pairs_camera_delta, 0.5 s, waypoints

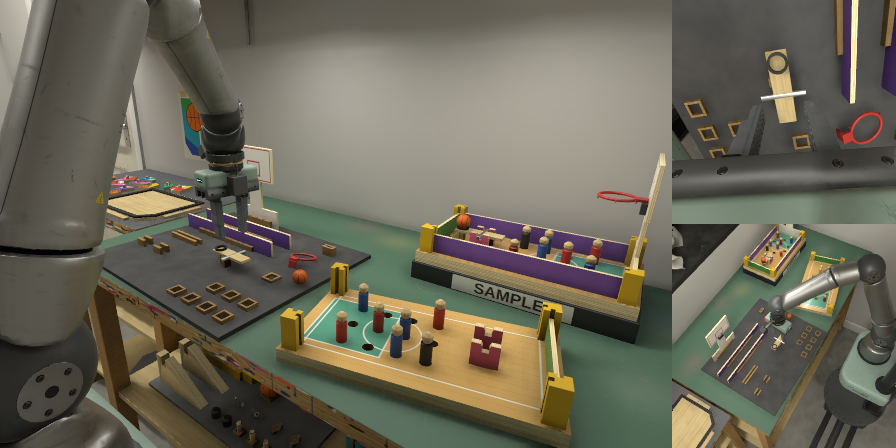R -206 10 810, 0 95 32, 70 -23 68, 40. Base. Camera 1221, 1 -94 -33

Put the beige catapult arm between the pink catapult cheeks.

position x=-32 y=+12 z=+30 rotation rx=+0.4 ry=-4.1 rz=-1.7
